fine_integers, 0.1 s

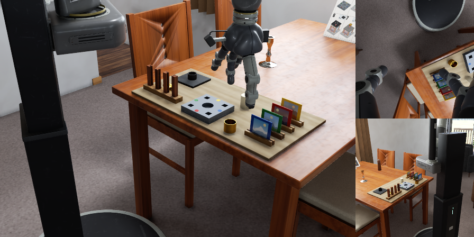R 405 -302 302, 0 0 -100, 12 99 0, 118, tips 0 -74 176, 30 125 157, 0 67 178, -30 125 157. Base. Camera -96 -1181 765, 30 82 -49, 94 -35 -1
40465,-30215,30172,-1911,-31334,22,11823,0,-7439,17627,3034,12482,15668,0,6714,17814,-3034,12484,15667,0,0,0

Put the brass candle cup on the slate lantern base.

41631,-27557,30161,-3140,-31234,20,10110,0,-6739,17627,3034,12492,15658,0,5514,17814,-3034,12492,15658,-14,0,2
